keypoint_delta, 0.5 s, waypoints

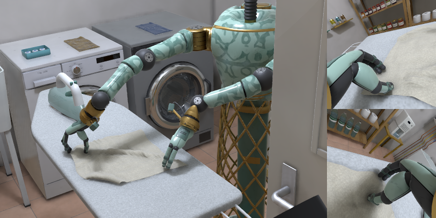R -327 750 1317, 0 100 0, -98 0 19, 45, tips 13 11 105, 18 67 105, 4 69 105. L -29 747 1216, -40 92 1, 24 9 97, 33, tips 12 -17 105, 18 -62 105, 4 -62 105. Camera 1642, -2 42 91, 100 6 0

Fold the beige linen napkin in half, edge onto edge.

R508505499495499501510500498t500508500i500498500m500500500 L500503501501501503499500494t498503501i500500500m500500500
